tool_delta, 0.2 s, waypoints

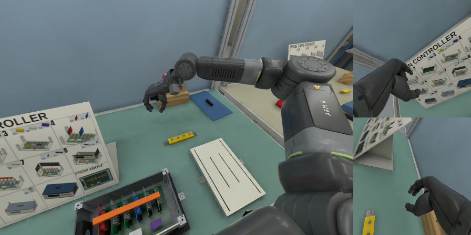R -78 356 409, -5 100 2, -98 -6 18, 28, tips 15 26 124, 23 68 126, 6 69 125, -10 41 66, -21 40 59. L -502 225 101, 0 100 0, 40 0 -92, 30, tips 15 -15 124, 15 -78 126, 6 -44 74, -10 -40 66, -22 -38 59. Base. Camera 501, 2 70 71, 100 -2 0

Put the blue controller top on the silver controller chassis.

R469471503502498533501t500500500i500500500m500500500r500500500l500500499 L494506503500500500499t500501500i500500500m500500499r500500500l501500500 B500500500
